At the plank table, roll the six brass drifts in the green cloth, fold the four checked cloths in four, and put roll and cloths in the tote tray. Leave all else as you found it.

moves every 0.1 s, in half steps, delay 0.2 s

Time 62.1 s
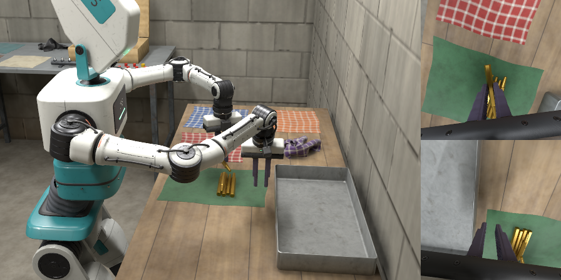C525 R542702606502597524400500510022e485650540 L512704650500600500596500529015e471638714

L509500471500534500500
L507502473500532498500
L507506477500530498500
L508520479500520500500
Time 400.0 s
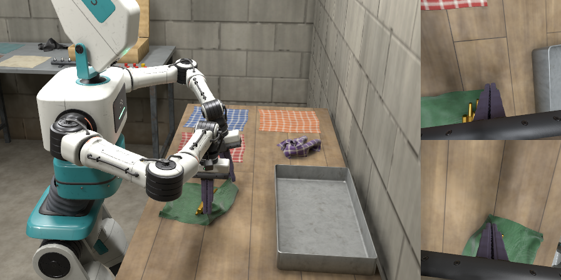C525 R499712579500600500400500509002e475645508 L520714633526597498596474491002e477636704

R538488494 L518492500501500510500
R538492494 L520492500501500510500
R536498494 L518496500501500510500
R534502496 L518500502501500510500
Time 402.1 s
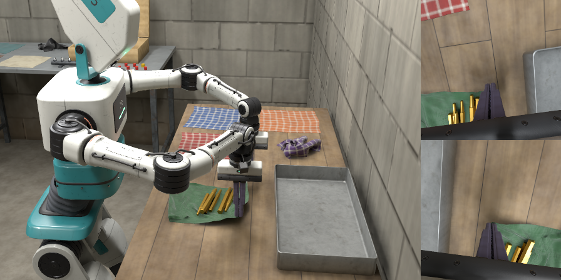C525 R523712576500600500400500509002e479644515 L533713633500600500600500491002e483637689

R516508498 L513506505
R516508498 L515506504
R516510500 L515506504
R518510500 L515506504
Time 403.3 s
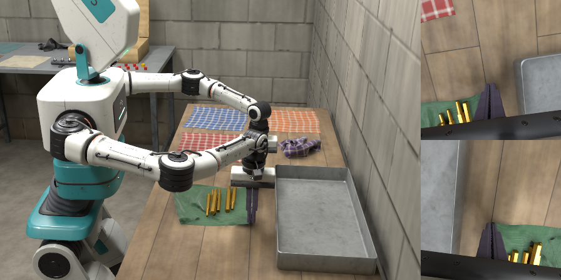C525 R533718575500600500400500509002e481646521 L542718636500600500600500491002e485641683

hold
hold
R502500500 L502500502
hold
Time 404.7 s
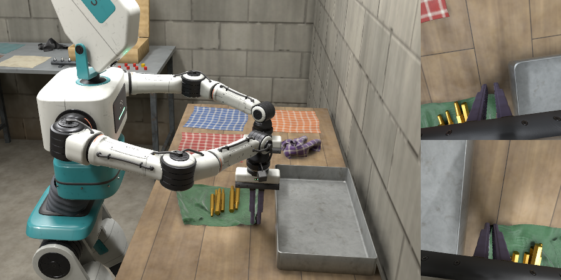C525 R537718575500600500400500510019e482647523 L545718636500600500600500491026e485641681

L500500500
R500500500
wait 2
R500488498500500500508 L502488500
R500474498 L500474504
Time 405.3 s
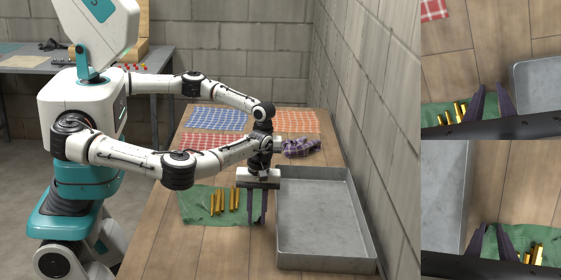C525 R537718575500600500400500509028e482647524 L545718636500600500600500491028e485641680

R496464504502500500500 L495464511498500500500
R491464511 L488462518496500500500e494474535
R481470524506500499500 L473470525490500501500
R470478536510500499500 L458480533484500502500
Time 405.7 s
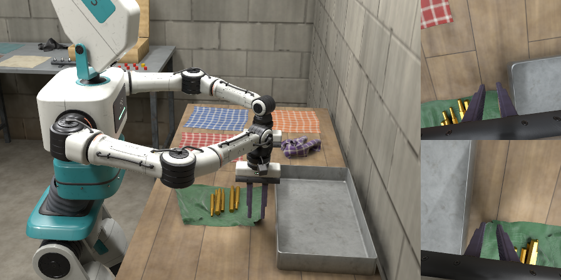C525 R536712576500600501400500509033e482645523 L545712638500600499600500491028e485639682

R464486540512500501500 L450486538482500502500
R465488542512500501500 L450488536482500502500
R466490538510500499500e497496490 L453488532484500504500
R470490534510500499500 L459490529486500504500
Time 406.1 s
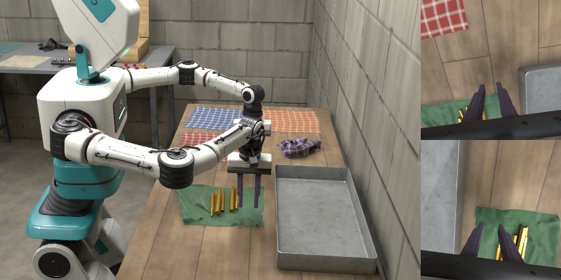C525 R530708583501600508400500509036e481644520 L535708645500599488600499491028e479637699

R475490529508500501500 L465492524488500503500
R479492525506500501500 L470492522490500501500
R482494522506500499500 L476494517492500501500
R486496518506500499500 L478496515494500503500
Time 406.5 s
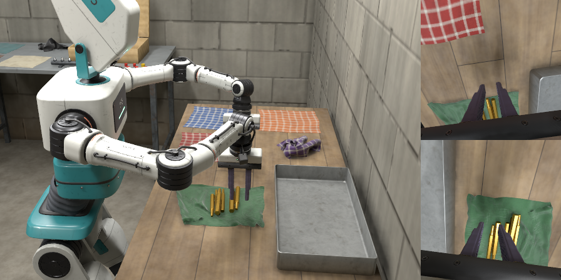C525 R524705591501599514400500509036e481644519 L527705651498598478600500491028e471638713

R493498509 L487498508
hold
R500500500 L500500500
hold
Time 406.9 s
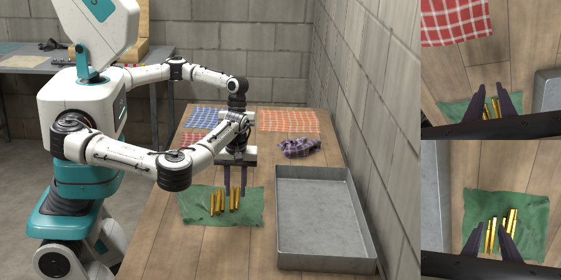C525 R521705594502598517400500509036e480644518 L523705654498597475600500491028e467638719

R498500502
R499502512496500500500
R499506526494500501500
R498508536492500501500
R497510543490500501500
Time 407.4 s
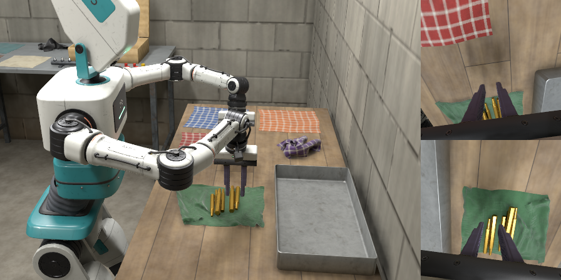C525 R521705596501599516400500509036e481644520 L523705654497597475600500491028e467638719

R497510547488500499500
R499512546488500499500
R500518538490498501500
R499524528492496501500
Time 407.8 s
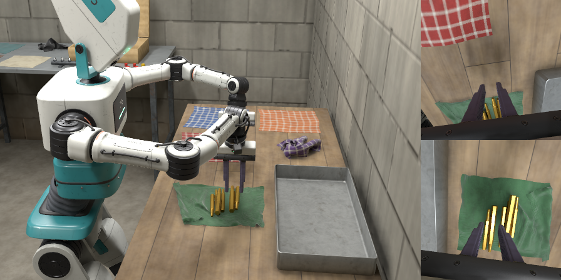C525 R520707605501600508400500509036e485644532 L523705654497597475600500491028e467638719

R501526522492496501500
R502522518494498499500
R501514510
hold
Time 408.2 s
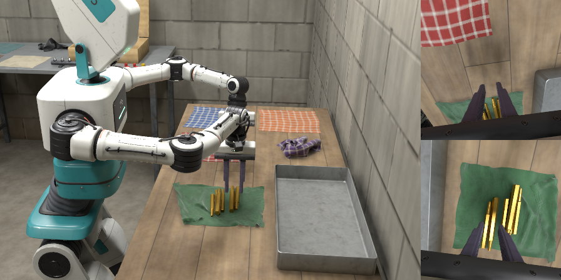C525 R521712611500600502400499507036e486645543 L523705654497597475600500491028e467638719

R500500500500500500500
hold
hold
R502510500500500500503
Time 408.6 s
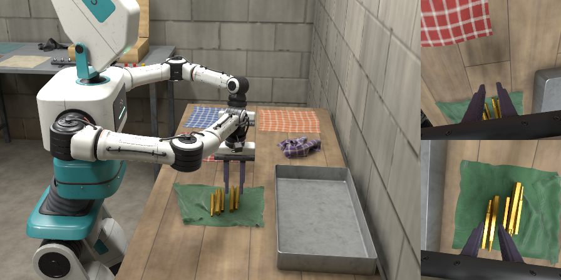C525 R521713612500600500400500507036e486645545 L523705654497597475600500491028e467638719

R502520498
R502522500
R502520500
R500518500
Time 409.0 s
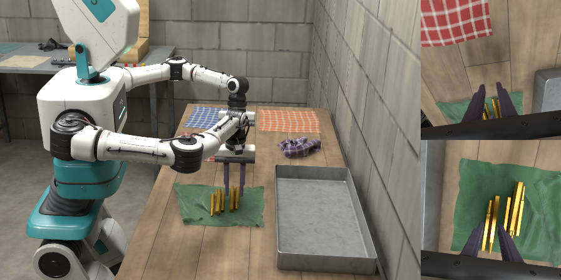C525 R521716612500600500400500507039e486646545 L523705654497597475600500491028e467638719

R500514500
hold
R500502500
hold
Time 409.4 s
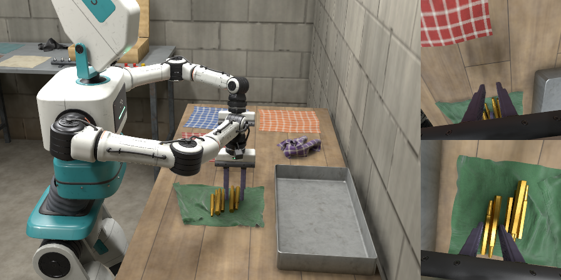C525 R521719612500600500400500507039e486648546 L523705654497597475600500491028e467638719

hold
R500500500500500500496
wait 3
R500500500500500500496
hold
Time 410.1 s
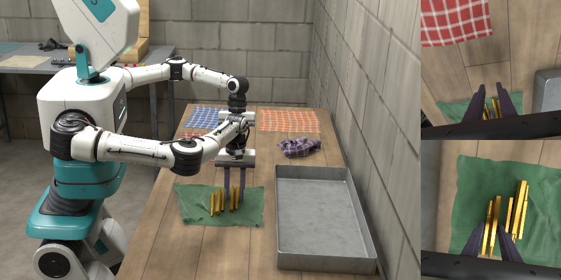C525 R521720612500600500400500507035e485648546 L523705654497597475600500491028e467638719

R498500500500500500496
hold
hold
hold
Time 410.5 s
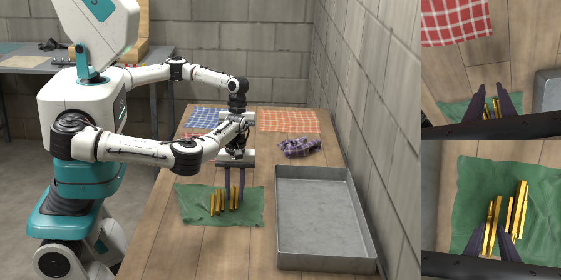C525 R521719612501600500400501507032e486648546 L523705654497597475600500491028e467638719

hold
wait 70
R500496498e502490500
R500492496
R501486494500500500496
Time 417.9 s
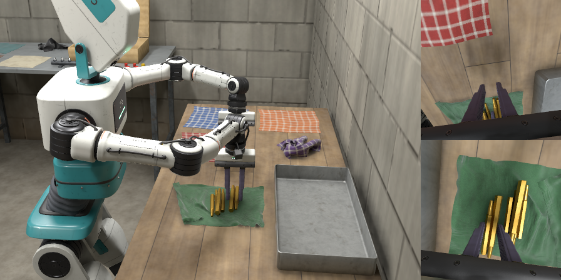C525 R521719612501600500400501507031e486648546 L523705654497597475600500491028e467638719

R501484494
R501486492
R498490486
R498494484
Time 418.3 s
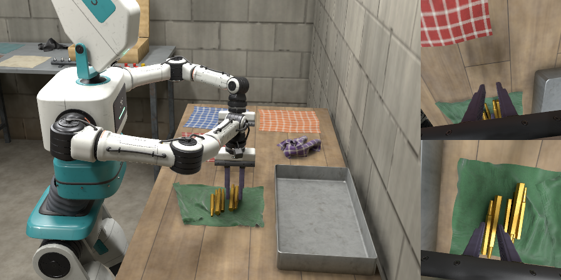C525 R521718611500600500400500507031e486647544 L523705654497597475600500491028e467638719

R498496484
R498496486
R496496486
R492498487
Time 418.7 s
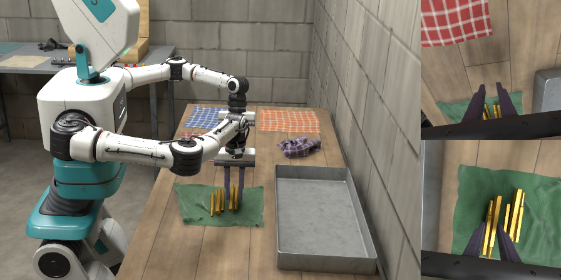C525 R521717608500600500400500507031e486646541 L523705654497597475600500491028e467638719

R492500487
R493498489
R491498491
R491498491
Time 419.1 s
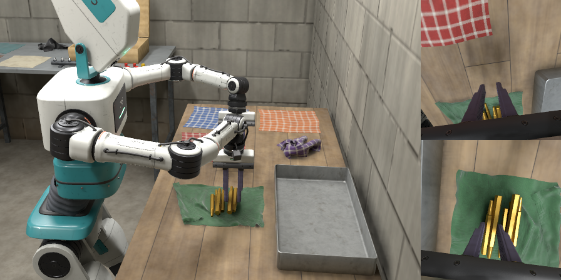C525 R520717605500600500400500507031e485646537 L523705654497597475600500491028e467638719

R493498491
R495498495
hold
hold
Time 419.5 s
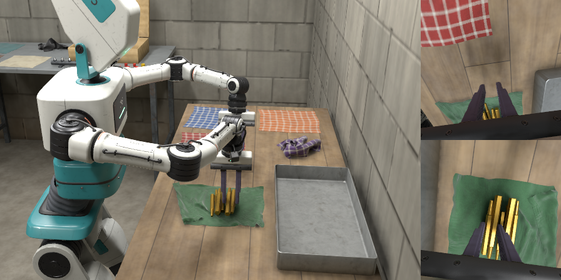C525 R518717602500600500400500507031e485647535 L523705654497597475600500491028e467638719

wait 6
R500496500500500500510
R500496500500500500508
hold
R500498500
hold
hold
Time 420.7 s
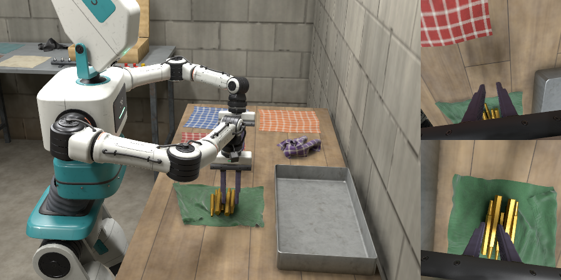C525 R518717602500600500400500507034e485647535 L523705654497597475600500491028e467638719

hold
hold
hold
hold
R502492500500500500494
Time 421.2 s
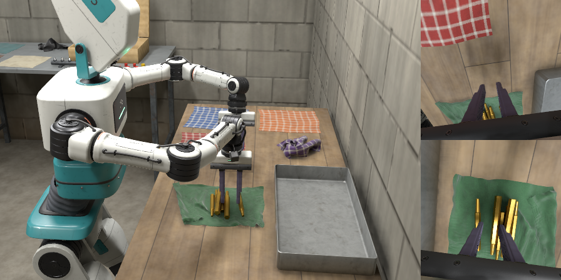C525 R518717602500600500400500507039e485647535 L523705654497597475600500491028e467638719

R504484502500498500500
R511482505500496500500
R515488504500492500500
R519494504500490500500
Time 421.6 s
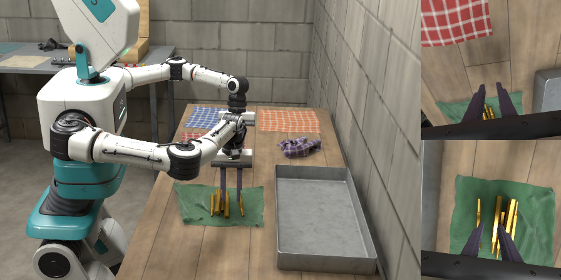C525 R518714603500600500400500506033e485646535 L523705654497597475600500491028e467638719

R521498506500488500500
R523500505500488500500
R521500504500488500500
R512500503
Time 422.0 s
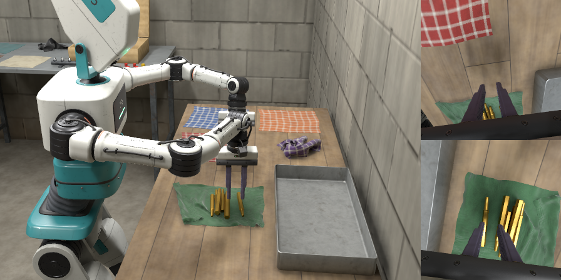C525 R522713604500600500400500498033e485645538 L523705654497597475600500491028e467638719

hold
hold
hold
R504510500
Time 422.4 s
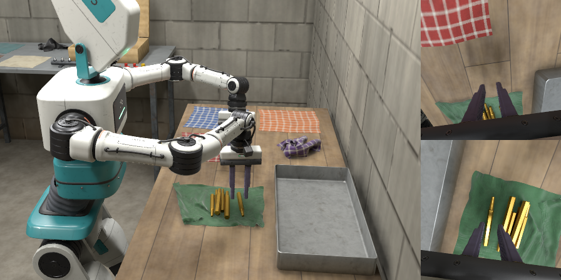C525 R525713604500600500400500494033e486645540 L523705654497597475600500491028e467638719

R508520499
R506524499
R502522500
R502518500
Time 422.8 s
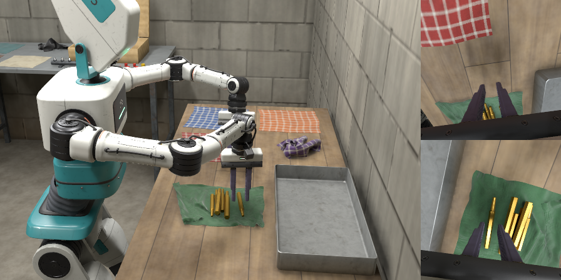C525 R526716604500600500400500494033e486646540 L523705654497597475600500491028e467638719

R500514500
hold
R500502500
hold
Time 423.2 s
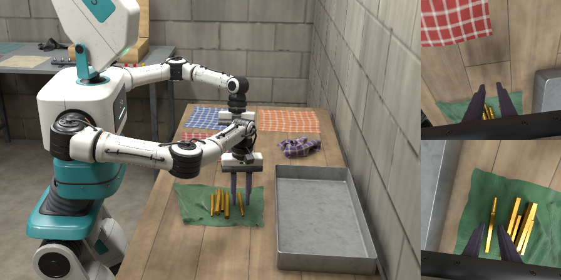C525 R526720604500600500400500494033e485648541 L523705654497597475600500491028e467638719

hold
R500500500500502500497
hold
hold
hold
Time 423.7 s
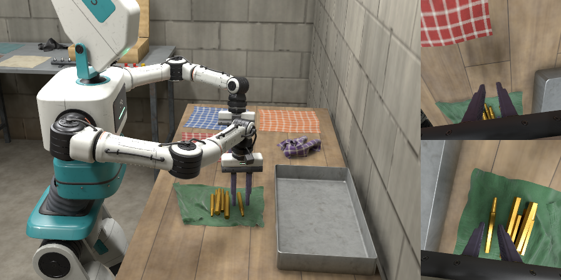C525 R526720604500600500400500495033e485648541 L523705654497597475600500491028e467638719

R500500500500500500497
hold
R500500500500500500497
hold
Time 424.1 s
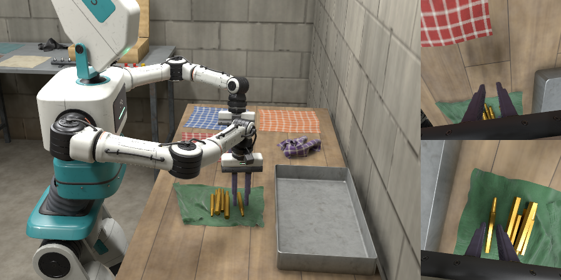C525 R526720604500600500400500495027e485648541 L523705654497597475600500491028e467638719

R500500500500500500497
hold
R500500500500500500497
hold
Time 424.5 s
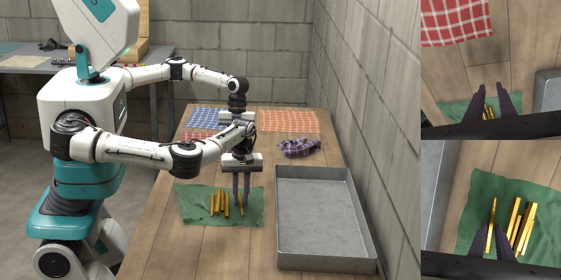C525 R526720604500600500400500495021e485648541 L523705654497597475600500491028e467638719

R500500500500500500497
hold
R500500500500500500497
hold
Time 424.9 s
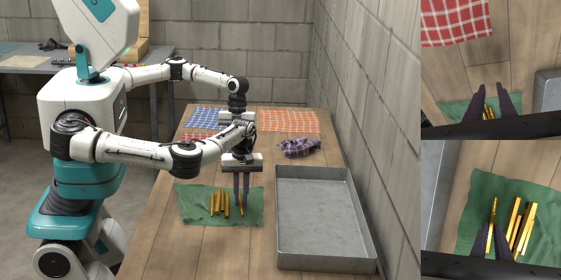C525 R526720604500600500400500495016e485648541 L523705654497597475600500491028e467638719

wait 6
R498492500
R498482500
R496472500e501480494
R492470501
R482478500500506500500
R472488499500510500500
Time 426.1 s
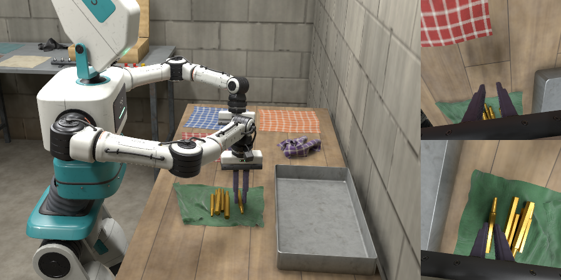C525 R525717604500600500400500495016e486646540 L523705654497597475600500491028e467638719

R466494500500512500500
R466498500500512500500
R470502501500508500500
R474506501
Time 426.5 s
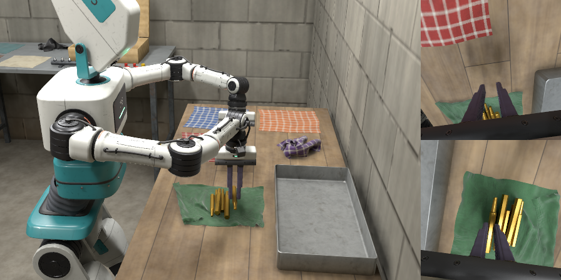C525 R520713604500600500400500501016e485645537 L523705654497597475600500491028e467638719

R482510502500502502500
R492512501
R498508500
hold
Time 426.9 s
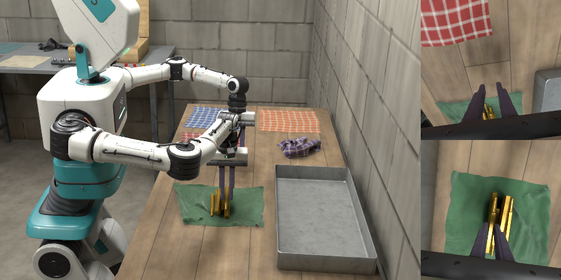C525 R514715604500600500400500505016e485646535 L523705654497597475600500491028e467638719

hold
hold
hold
R496498500500494500500
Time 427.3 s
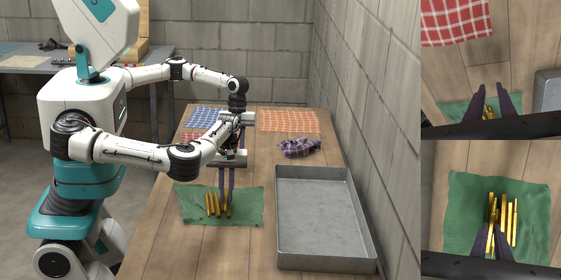C525 R514716604500600500400500505016e485647535 L523705654497597475600500491028e467638719

R492496501500490500500
R492498501500492500500
R492500501
R490502499
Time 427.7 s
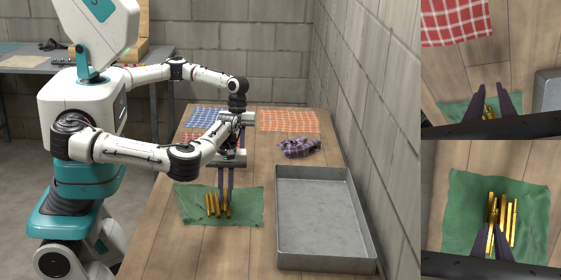C525 R513716604500600500400500502016e485647535 L523705654497597475600500491028e467638719

R492502499
R496500500
hold
hold
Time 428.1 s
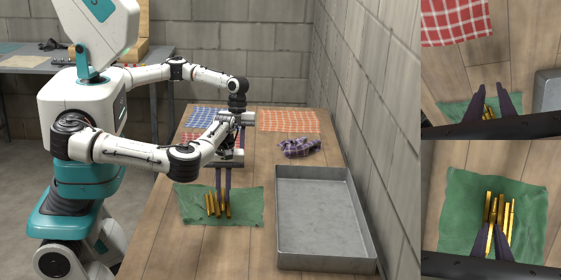C525 R511716604500600500400500500016e485647534 L523705654497597475600500491028e467638719

R500500500500498500507
hold
hold
hold
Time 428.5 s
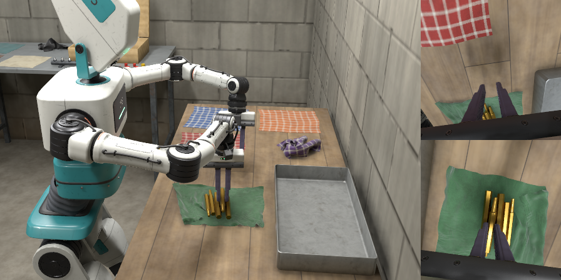C525 R511716605500600500400500499016e485647534 L523705654497597475600500491028e467638719

hold
hold
hold
hold
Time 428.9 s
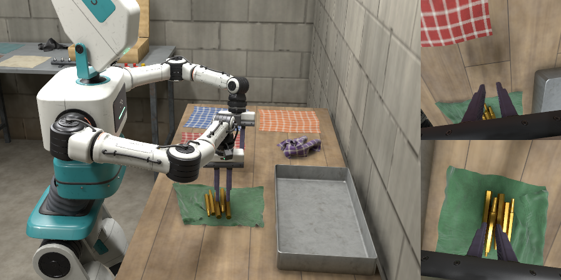C525 R511716605500600500400500499023e485647534 L523705654497597475600500491028e467638719

R500488500500500500540
R498478498500502500540
R494474497500502500540
R492476497500500500540e502482496
R485486494500502500540
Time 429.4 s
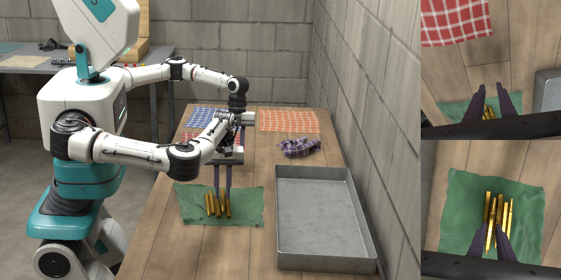C525 R511713604500600500400500500024e485646534 L523705654497597475600500491028e467638719

R481494492500504500540
R485498494500504500537
hold
hold
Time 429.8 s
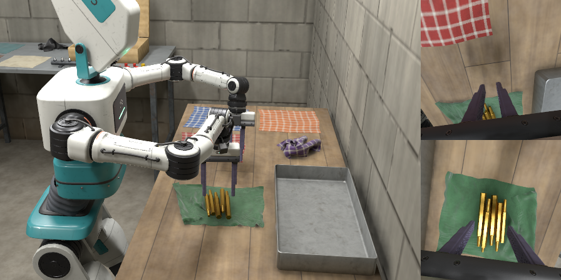C525 R508710603500600500400500502092e484644532 L523705654497597475600500491028e467639719

hold
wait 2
R500516502500500500493
R500532504
R500536502
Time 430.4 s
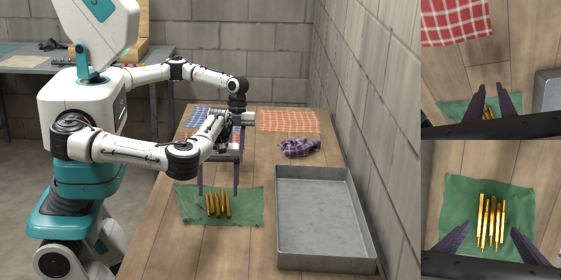C525 R507710603500600500400500502100e484644531 L523705654497597475600500491028e467638719

R500532502
R500528500
R500520500
R500510500
